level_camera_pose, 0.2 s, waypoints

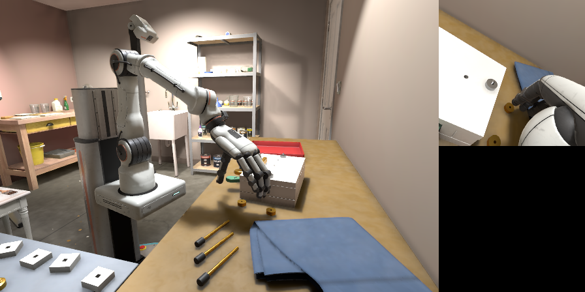R 65 307 729, 0 100 0, 83 0 -55, 136, tips 21 -15 175, 29 148 177, 5 148 178, -17 147 173, -40 145 147. Base. Camera 385, 0 24 97, 100 2 0
R516577432500600500583500445136t500500500i500500500m500500500r500500500l500500500 B500500500

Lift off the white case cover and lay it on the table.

R517575432500600500583500445127t500512502i500491501m500492500r500494500l500498502
